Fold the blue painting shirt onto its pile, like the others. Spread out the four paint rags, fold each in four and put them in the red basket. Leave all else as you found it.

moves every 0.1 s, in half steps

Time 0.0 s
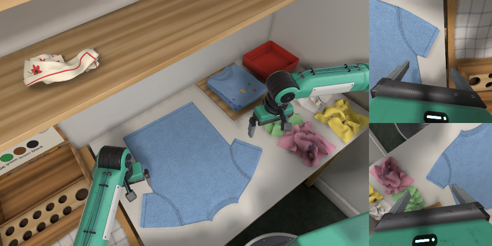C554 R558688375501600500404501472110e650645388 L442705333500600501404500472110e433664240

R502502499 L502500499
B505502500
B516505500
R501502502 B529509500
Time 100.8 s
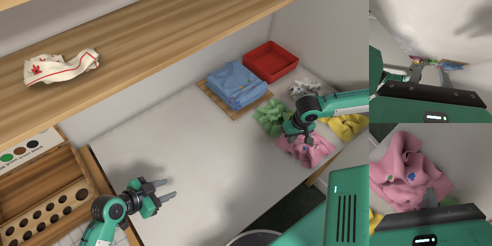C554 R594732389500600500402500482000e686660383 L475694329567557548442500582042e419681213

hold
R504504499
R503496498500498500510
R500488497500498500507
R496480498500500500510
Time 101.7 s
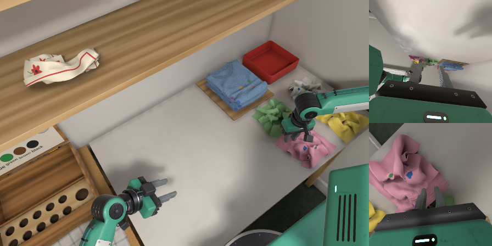C554 R591728389500600500402500482022e684659385 L476694329567557547442500582042e419681213

R468502493
R471502494500500500504
R482504495e476484515
R493508497
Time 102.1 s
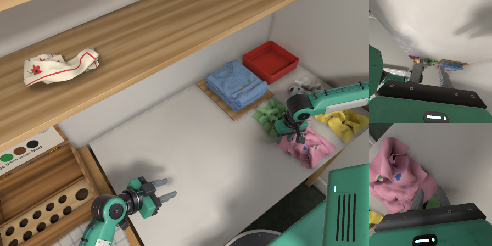C554 R585728388500600500402500482036e677656389 L475694329567557547442500582042e419681213

R499516498
R500524497
R502526499
R502520499
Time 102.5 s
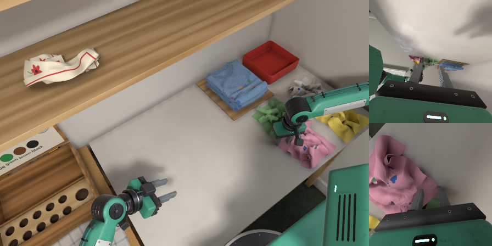C554 R585731388500600500402500482036e676657390 L476694329567557547442500582042e419681213

hold
R502510499
hold
hold
R502510499500500500496
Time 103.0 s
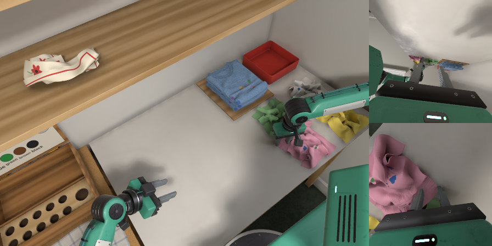C554 R585732388500600500402500482036e676657390 L476694329567557547442500582042e419681213

hold
hold
R502510499498500501500
R502510499498500501496
hold
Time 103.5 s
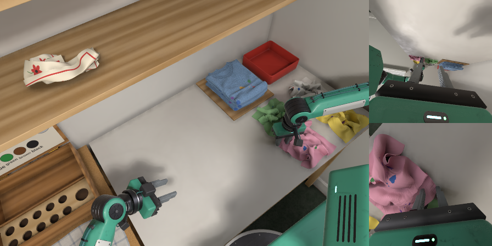C554 R585732388500600500402500482029e676657390 L476694329567557547442500582042e419681213

hold
hold
R502510499500500500495
hold
hold
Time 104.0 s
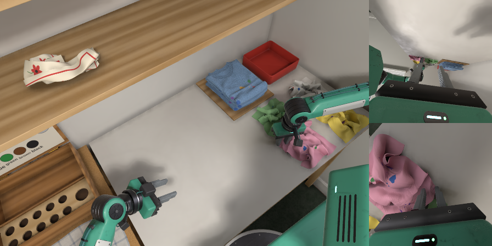C554 R585732388500600501402500482024e676657390 L476694329567557547442500582042e419681213

hold
R503510498498500501496
hold
hold
hold
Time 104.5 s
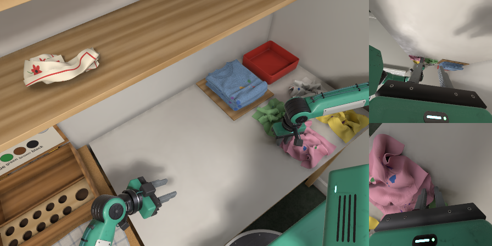C554 R585732388500600500402500482020e676657390 L475694329567557547442500582042e419681213

R502510499500500500496
hold
R503510498500500500497
hold
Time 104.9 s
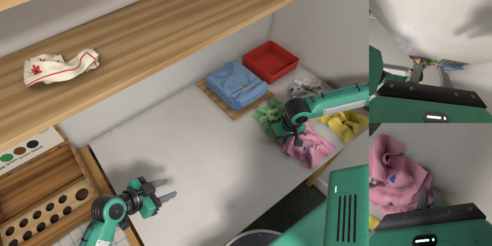C554 R585732388500600501402500482015e676657390 L475694329567557547442500582042e419681213

hold
hold
R503510498498500501496
hold
hold
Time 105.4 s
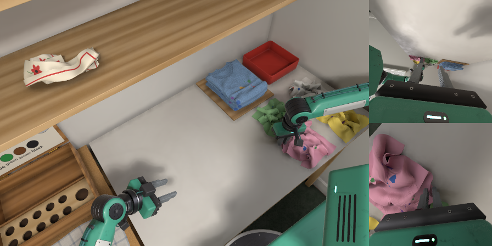C554 R585732388499600500402499482011e676657390 L475694329567557547442500582042e419681213

R502510499499500498497
hold
R502510499500500500503
R502508499500500500497
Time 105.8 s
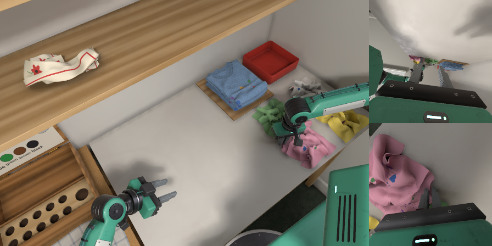C554 R585732388500600500402500482010e676657390 L475694329567557547442500582042e419681213

R503508498500500500497
hold
R503510498500500500504
R503510498500500500495
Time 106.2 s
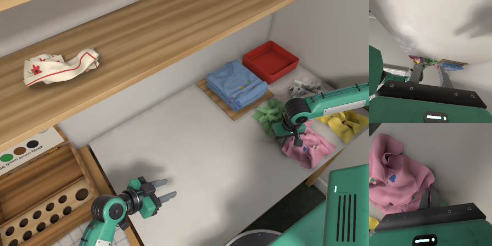C554 R585732388500600501402500482005e676657390 L475694329567557547442500582042e419681213

hold
hold
hold
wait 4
R503492498500498500500
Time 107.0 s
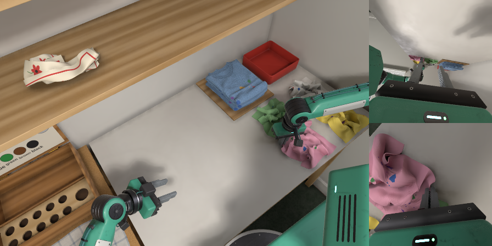C554 R585732388500600501402500482003e676657390 L475694329567557547442500582042e419681213

R503472498500496500500
R503444498503494500500
R504424495506492501500
R504416495506490501500e511472487
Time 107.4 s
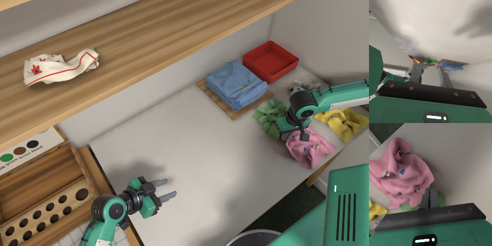C554 R585719387499600503403500477003e678655388 L476694329567557547442500582042e419681213

R500416497504488502500e505470489
R499424498505484504500e505472489
R497432500508480504500
R494438499509476506500
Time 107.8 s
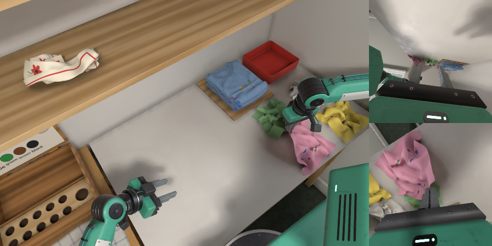C554 R585704388496600507406499467003e680649385 L476694329567557547442500582042e419680213

R490444497509472506500
R488446496509470506500
R482448495510470507500
R479452495509470509500
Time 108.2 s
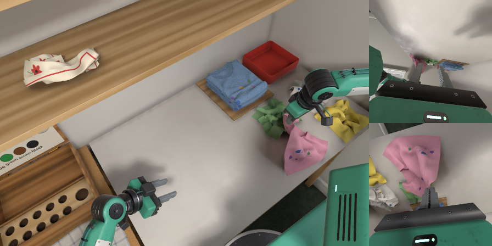C554 R582692387490599512415497447003e681647385 L476694329567557547442500582042e419681213

R478452493509470509500
R477454495509472509500
R475456493510470507500
R474458491510470507500e488478501
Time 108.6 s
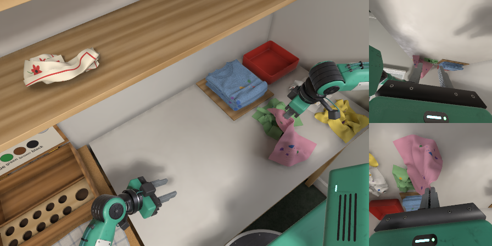C554 R577681386481597515429497430003e679644385 L476694329567557547442500582042e419681213

R473458490509470509500e490478500
R471458491510470510500e488482501
R471458491510472510500e487482502
R471460491509472509500
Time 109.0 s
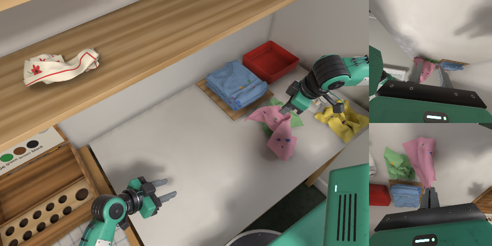C554 R570671384470594517448498415003e677640385 L476694329567557547442500582042e419681213

R471458491509470509500
R472458488505470511500
R472458488501470512500
R471460486499470513500
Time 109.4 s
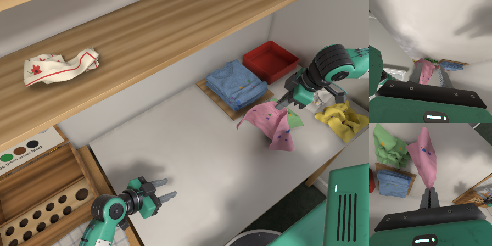C554 R563662382460591511468498405003e675638386 L476694329567557547442500582042e419681213

R471460486499470513500
R470458485499470513500
R468458483499470513500
R466460483499470513500e479486508
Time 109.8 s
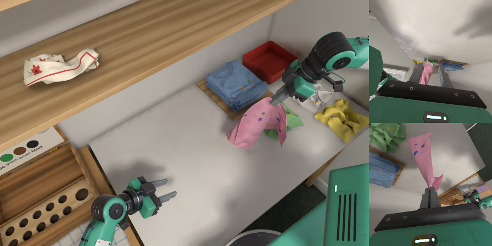C554 R556652379450587501491495401003e671637388 L476694329567557547442500582042e419681213

R466460483499470513500
R466460483499472513500
R466462483499472513500
R465462481499470513500
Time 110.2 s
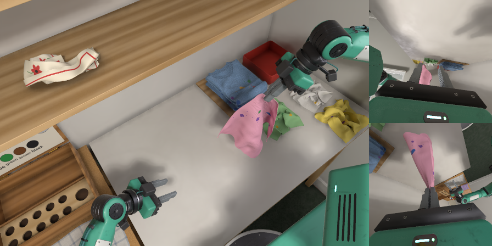C554 R548644376444582489513495401003e666634390 L476694329567557547442500582042e419681213

R463462479499470513500
R462464481499470513500
R462464481499470513500e459488514
R462464481498470511500
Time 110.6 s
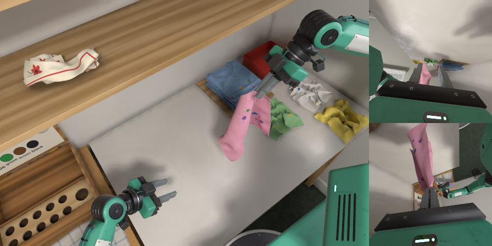C554 R539636372441577475535496406003e658633394 L475694329567557547442500582042e419681213

R462462478499472513500
R463468479499472513500
R467470481498474511500
R474478487499480508500
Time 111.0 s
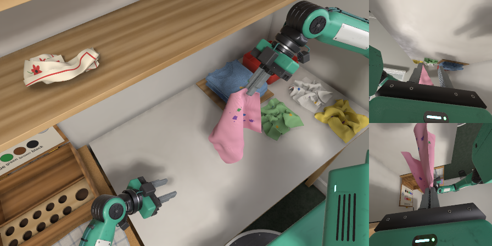C554 R532629368441572464551499414003e648632397 L475694329567557547442500582042e419681213

R482486488499486506500
R493492493
R500498497501498502500
hold
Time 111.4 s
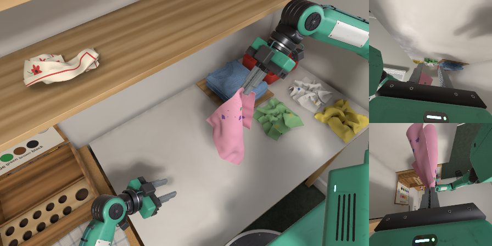C554 R529627367442571460557500418003e644632398 L475694329567557547442500582042e419681213

hold
hold
hold
hold
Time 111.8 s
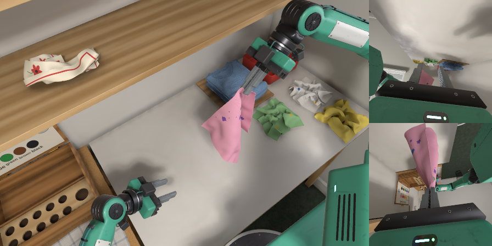C554 R529627367442571460557500418003e644632398 L475694329567557547442500582042e419681213

hold
hold
hold
hold
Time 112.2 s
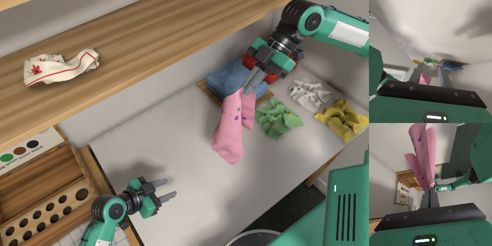C554 R529627367442571460556500417003e644632398 L475694329567557547442500582042e419681213

hold
hold
hold
hold
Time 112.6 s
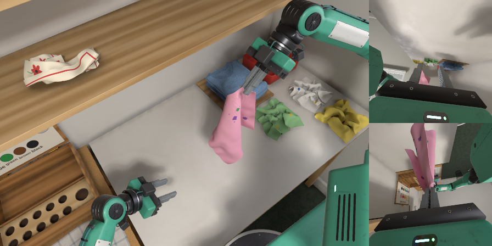C554 R529627367442571460556500417003e644632398 L475694329567557547442500582042e419681213

hold
hold
hold
hold
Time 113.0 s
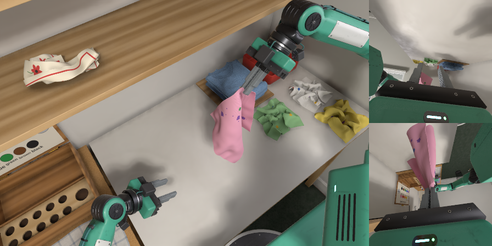C554 R529627367442571460556500417003e644632398 L475694329567557547442500582042e419681213

hold
hold
hold
hold
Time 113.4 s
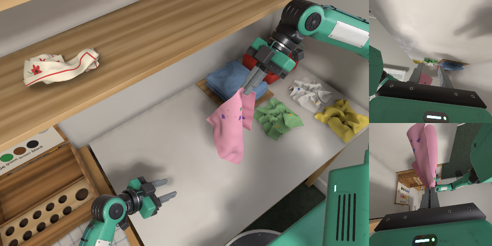C554 R529627367442571460556500417003e644632398 L475694329567557547442500582042e419681213

hold
hold
hold
hold
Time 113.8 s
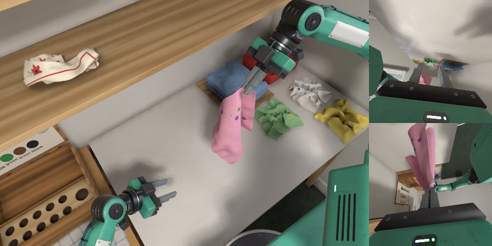C554 R529627367442571460556500417003e644632398 L475694329567557547442500582042e419681213

hold
hold
hold
hold
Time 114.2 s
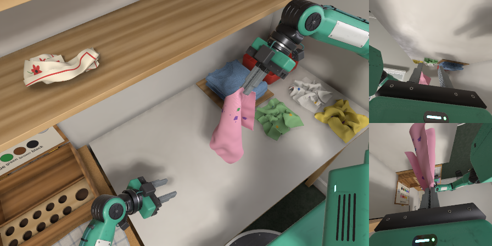C554 R529627367442571460556500417003e644632398 L475694329567557547442500582042e419681213

hold
hold
hold
hold
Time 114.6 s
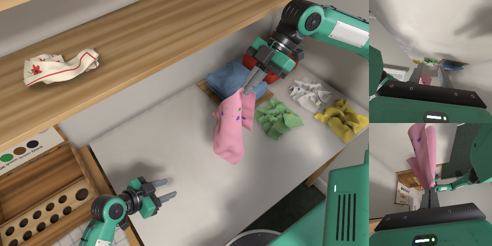C554 R529627367442571460556500417003e644632398 L475694329567557547442500582042e419681213

hold
hold
hold
hold
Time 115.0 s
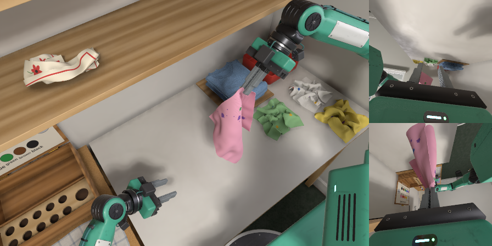C554 R529627367442571460556500417003e644632398 L475694329567557547442500582042e419681213

hold
hold
hold
hold
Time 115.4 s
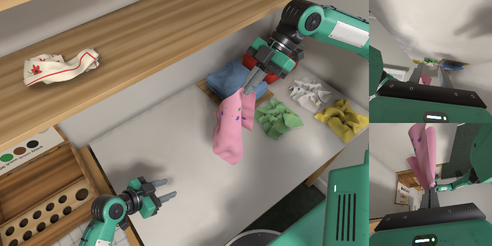C554 R529627367442571460556500417003e644632398 L475694329567557547442500582042e419681213

hold
hold
hold
hold
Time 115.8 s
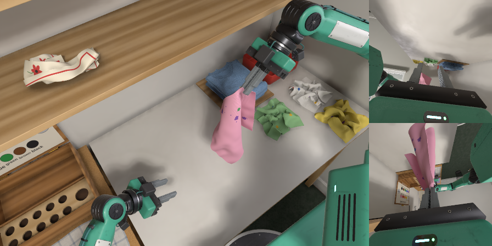C554 R529627367442571460556500417003e644632398 L475694329567557547442500582042e419681213

hold
hold
hold
hold
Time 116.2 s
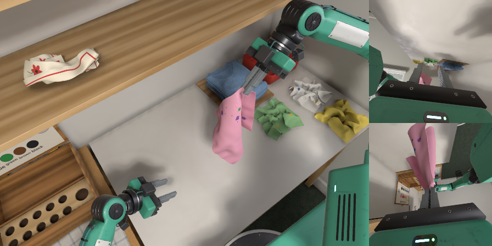C554 R529627367442571460556500417003e644632398 L475694329567557547442500582042e419681213

hold
hold
hold
hold
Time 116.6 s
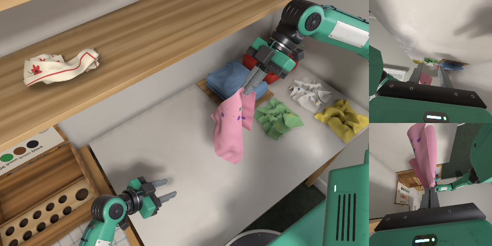C554 R529627367442571460556500417003e644632398 L475694329567557547442500582042e419681213

hold
hold
hold
hold
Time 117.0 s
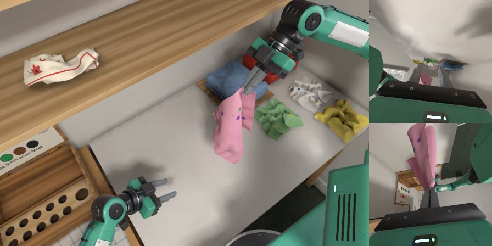C554 R529627367442571460556500417003e644632398 L475694329567557547442500582042e419681213

hold
hold
hold
hold
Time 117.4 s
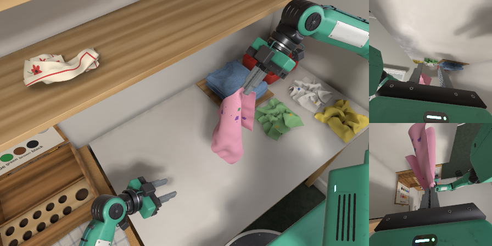C554 R529627367442571460556500417003e644632398 L475694329567557547442500582042e419681213

hold
hold
hold
L497494510502504499500
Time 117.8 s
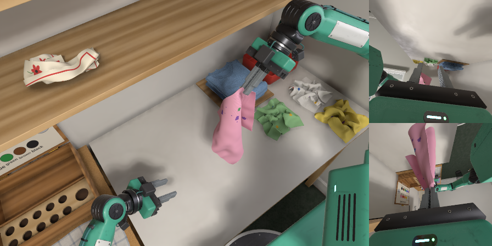C554 R530627367442571460556500417003e644632398 L475694329567557547443500582042e419681213

L495486523502510496500
L493476539501518494500
R502502499 L493470549501524492503
L494466558503526490500
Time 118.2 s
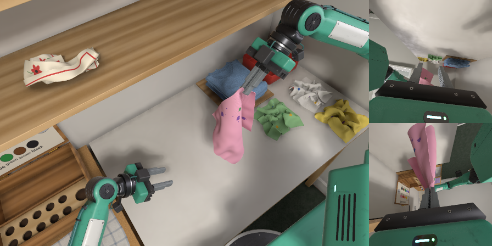C554 R529627367442571460556500417003e644632398 L473689338576553538455501589045e416686226

L499464562503528490504
L505462563503530490500
L508462560503530490500e506508616
L515466556503528490500e511502610
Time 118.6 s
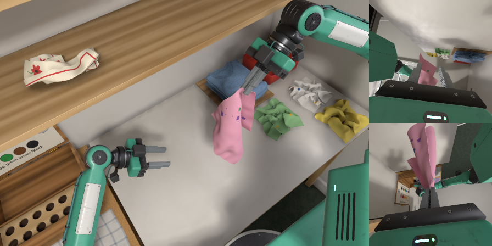C554 R529627367442571460556500417003e644632398 L474680351586546521476502597046e416690251

L520466552505528489503e517500608
L525466549505528489500e522498604
L528466546503528490500
L536468543500530490500
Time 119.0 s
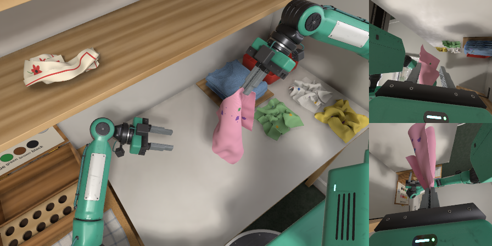C554 R529627367442571460556500417003e644632398 L478674361592540505495501600049e421690273

L539470541500530490500
L546472541499528491500
L552470542500528493500e549478597
L557472543500530493500e558474599
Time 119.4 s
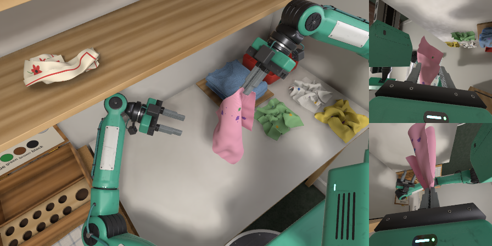C554 R530627367442571460556500417003e644632398 L487667370593533484517501599049e430687293

L561472545499530491500e566470600
L564474545499528491500e571470594
L560476541500524493500e571470582
L548482530499520496500e562474564
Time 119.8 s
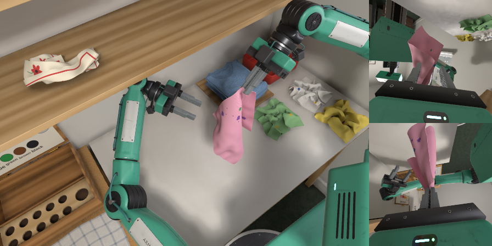C554 R530627367442571460556500417003e644632398 L502661381589527463539500592049e444681313

L535488519499514496500e548480547
L519496509
L506500501500502500500
hold
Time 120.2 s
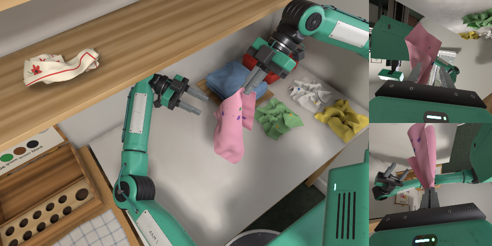C554 R530627367442571460556500417003e644632398 L505660383587526458543500590049e450679319

hold
hold
hold
L497500495
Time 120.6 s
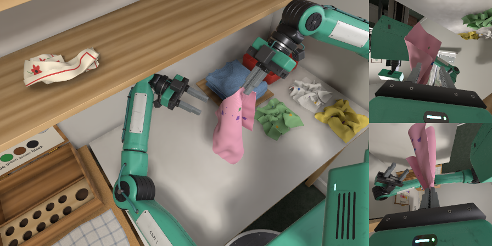C554 R530627367442571460556500417003e644632398 L505660383587526458543500590049e450679319

hold
hold
hold
hold
hold
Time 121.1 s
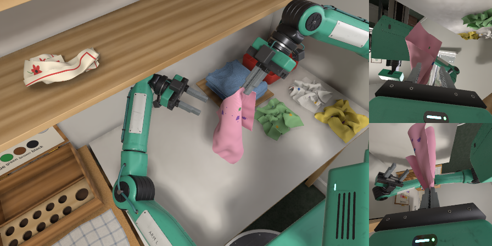C554 R530627367442571460556500417003e644632398 L505660383587526458543500590049e450679318

hold
hold
hold
hold
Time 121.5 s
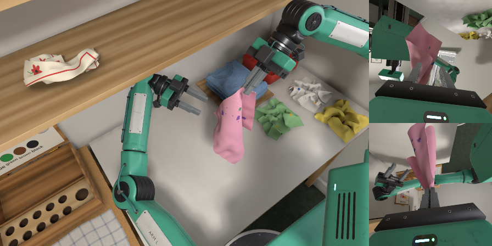C554 R530627367442571460556500417003e644632398 L505660383587526458543500590049e450679318

hold
hold
hold
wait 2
L505502494
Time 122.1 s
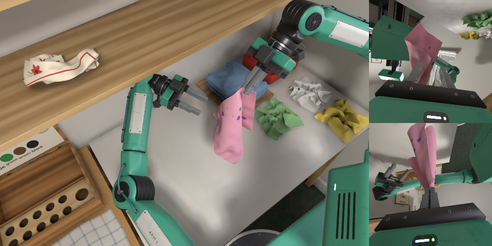C554 R530627367442571460556500417003e644632398 L505660383587526458543500590049e450679318

L511504492
L520506491
L526508489
L530510486
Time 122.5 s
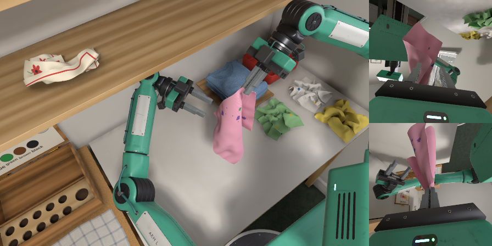C554 R530627367442571460556500417003e644632398 L510661381587526458543500590049e450681318

L531510485
L533510484
L531510485
L528512485e499506498
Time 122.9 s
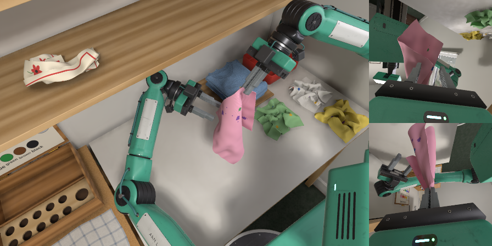C554 R530627367442571460556500417003e644632398 L516663379587526458543500590049e450685317

L526510484
L521506485
L515504490
L508504494
